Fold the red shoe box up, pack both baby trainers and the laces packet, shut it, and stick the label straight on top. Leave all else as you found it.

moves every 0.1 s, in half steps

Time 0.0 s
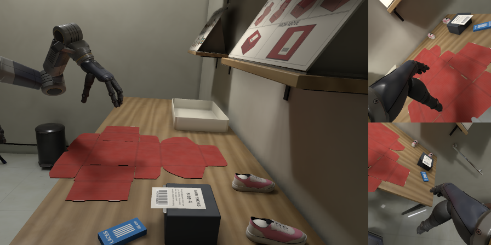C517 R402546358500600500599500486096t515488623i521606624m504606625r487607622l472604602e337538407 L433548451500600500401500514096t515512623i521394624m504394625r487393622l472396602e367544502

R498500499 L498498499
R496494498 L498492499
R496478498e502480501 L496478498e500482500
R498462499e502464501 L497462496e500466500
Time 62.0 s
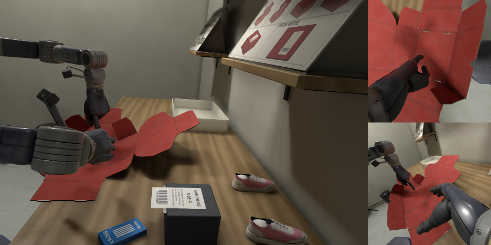C517 R441563389441555560568493573096t515488623i521606624m504606625r487607622l472604602e378540338 L414574469450579536437438547000t527416588i527357597m505460564r490462559l476463555e363514512

R509500505501522528500e498502499 L504542489
R509500505501520528500 L500532496
R508502507499520527500 L498524499
R508502507499522527500 L497520501
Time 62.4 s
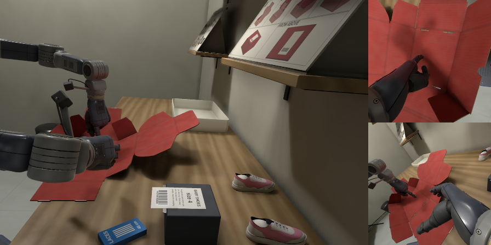C517 R444563391441541570579509561096t515488623i521606624m504606625r487607622l472604602e377541337 L415582467450579536436438546000t527416588i527357597m505460564r490462558l476463555e364518509

R508502507501522528500 L499514502
R509502505500520530500 L496514503
R509502505500520530500
R511502506501522528500 Li499499499
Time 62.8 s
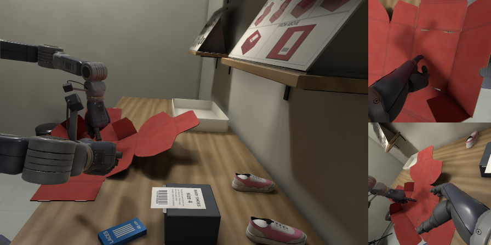C517 R446563392445529579583527548096t515488623i521606624m504606625r487607622l472604602e375542336 L415583467452581534434441547000t527416588i527357597m505460564r490462559l476463555e363519511

R511504506501522528500 Li499498498
R511502506501522528500e492498489
R509502505500522530500e493496487 Li498497496
R509500505498520529500 Li499497496
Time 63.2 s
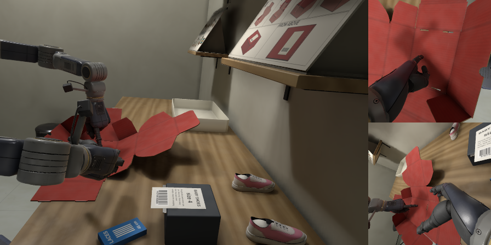C517 R449564393455517587582546534096t515488623i521606624m504606625r487607622l472604602e372543334 L415584467452581534434441548000t527416588i527357597m505460564r490462559l476463555e363519511

R508500507499520527500
R509502505501522528500
R509502505500522530500 Li499500500
R508500507500520530500 Li500502502
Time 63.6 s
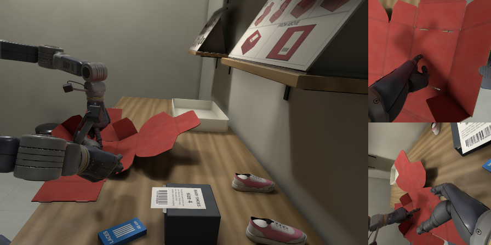C517 R452564394466509594575563521096t515488623i521606624m504606625r487607622l472604602e370543332 L415584467452581534435441547000t527416588i526355595m505460564r490462559l476463555e363520511

R508500507501520528500 Li500503504
R508502507501522528500 Li501505506
R508500507500522530500 Li501506507
R508502507499520527500e500486491
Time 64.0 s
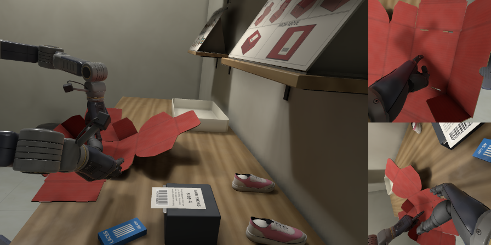C517 R454564396481502598561578510096t515488623i521606624m504606625r487607622l472604602e369543330 L416584467452581534434442547000t527416588i527356597m505460564r490462559l476463555e363519511

R512510511500518525500 Li500506506
R516518516499516522500
R526534523498510517500
R532546529499506511500 L493508505i500505505
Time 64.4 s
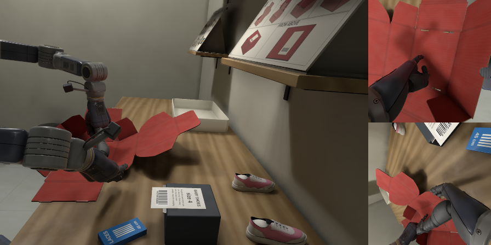C517 R459568399492501600548588503096t515488623i521606624m504606625r487607622l472604602e372541332 L416584467452581534434442547000t527416588i527357597m505460564r490462559l476463555e363520511

R527542526499504506500 Li500504504
R518528517
R509514509 Li499503504
Li499503503
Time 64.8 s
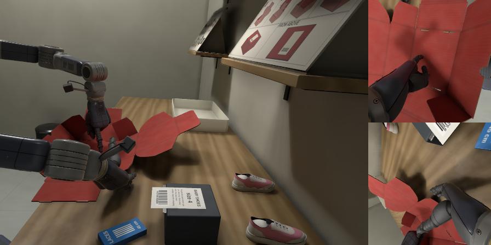C517 R464575403493501600546589502096t515488623i521606624m504606625r487607622l472604602e377543338 L416584467452581534434442547000t527416588i527357597m505460564r490462559l476463555e363519511

Li499503503
Li499503503
hold
R497498510 Li499503504
R497498521
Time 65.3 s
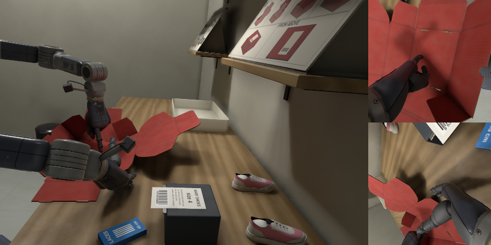C517 R464575404493501600546589502096t515488623i521606624m504606625r487607622l472604602e377543338 L416584467452581534434442547000t527416588i527356596m505460564r490462559l476463555e363520511

R497500535500498500500 Li499503505
R496500548e513496514
R497500555 Li500504504
R495498554 Li501497497
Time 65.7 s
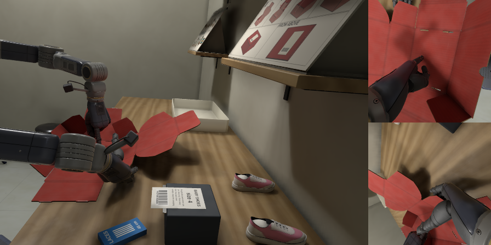C517 R463576413492501600546589502096t515488623i521606624m504606625r487607622l472604602e378543341 L416584467452581534434441547000t527416588i526358599m505460564r490462558l476463555e363519511

R492498555 Li501495493
R491498550
R490498547 Li501495493
R489498544499498497500 Li500495493
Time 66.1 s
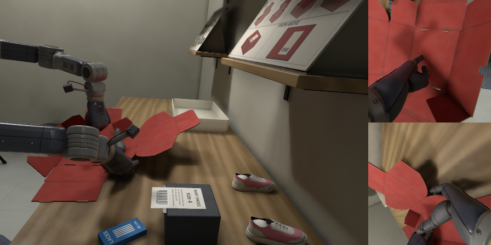C517 R462575424492501600546589502096t515488623i521606624m504606625r487607622l472605602e379544343 L415584467452581534434441547000t527416588i527355595m505460564r490462559l476463555e363519511

R487498536500496491500 Li500495493
R484496525501494487500 Li500495493
R480494512498490478500e493504492 Li500496493
R474494506497484473500 Li500496493
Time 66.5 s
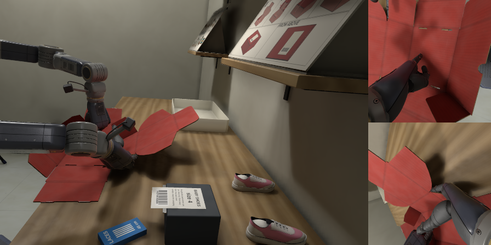C517 R459575429487503599555583504096t515488623i521606624m504606625r487607622l472605602e379545343 L415584467451580535435440547000t527416588i527352591m505460564r490462559l476463555e363519511

R472496501496482470500 Li500496492
R471496498497482469500
R471494498498482467500i499499500 Li502496493
R474496497495482468500 Li502496493
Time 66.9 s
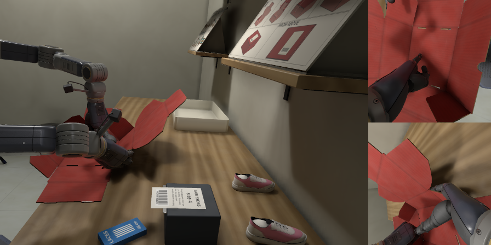C517 R453574428476511597572568510096t515487623i522607624m504606625r487607622l472605602e374549340 L415584467451580535435440547000t527416588i526351590m505460564r490462558l476463555e363520511

R481500497495482468500 Li503496493
R487504495495480468500 Li504496493
R490510497494480469500i500498501 Li504498496
R492510498492482468500 Li503501502
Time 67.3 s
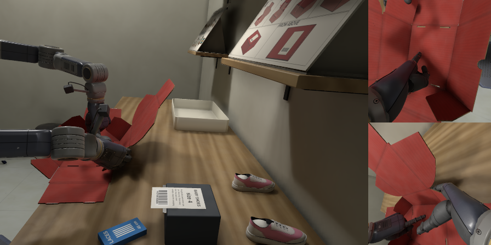C517 R450576427467522592585550519096t515487623i521607624m504606625r487607622l472605602e372552341 L415584468451580535435440546000t527416588i529348585m505460564r490462559l476463555e363520510

R493510496492482468500e502502505 Li501506509
R494510494494482469500i500498501e503502506 Li499512516
R493510496494482469500e502506508 Li498512515
R495510497492482468500e502506508 Li496513515
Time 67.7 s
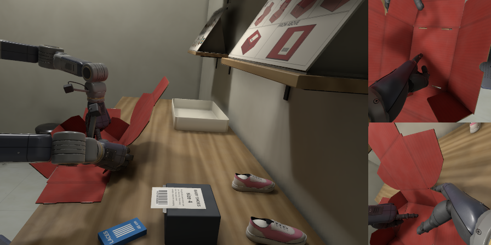C517 R448579425461535585591530529096t515487623i521605624m504606625r487607622l472605602e372553342 L416584467452581534434441547000t527416588i529354593m505460564r490462559l476463555e363519510

R496510495492482468500e502506508 Li494513514
R493510496492482468500e501506507 Li494514513
R493510496493482467500e501506507 Li494511510
R493510496493482467500 Li495508507
